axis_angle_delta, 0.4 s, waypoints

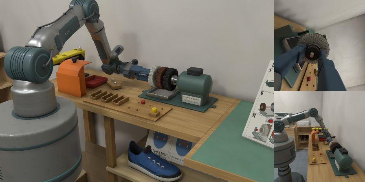R 626 -61 104, 11 -99 0, -56 -6 83, 41. Base. Camera -480 -954 569, 70 62 -37, 65 -76 -3

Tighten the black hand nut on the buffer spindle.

position: -0.4 0.0 -0.4; rotation: 0.12 -0.99 0.00 15.5; gripper: 3.4
base: 0.0 0.0 0.0
